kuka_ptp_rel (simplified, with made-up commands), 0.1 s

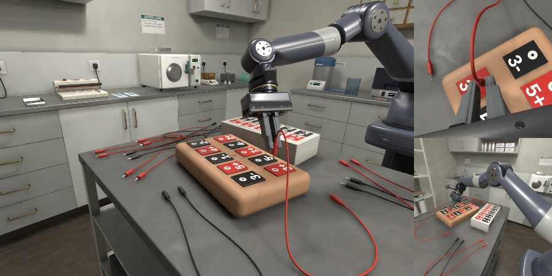R joints 21 70 31 32 79 -94, 721 -131 975, 22 48 -85, 91 -40 1, 11. Torso joints 549. Base. Camera 1168 161 1170, -61 -72 -34, -77 64 2

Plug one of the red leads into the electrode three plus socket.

PTP_REL {A1 -0.03, A2 -0.06, A3 0.21, A4 0.02, A5 -0.13, A6 -0.06}
GRIP(0.3)
